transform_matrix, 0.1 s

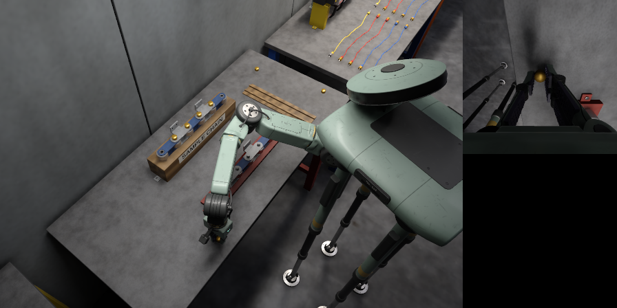R 236 527 37, 0 0 -100, 95 30 0, 19. Base. Camera -203 782 1259, 47 -33 -81, -58 -82 0
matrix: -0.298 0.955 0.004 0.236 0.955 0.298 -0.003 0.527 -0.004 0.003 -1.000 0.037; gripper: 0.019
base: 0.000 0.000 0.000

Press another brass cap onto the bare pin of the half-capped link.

matrix: -0.298 0.955 0.004 0.258 0.955 0.298 -0.003 0.502 -0.004 0.003 -1.000 0.069; gripper: 0.000
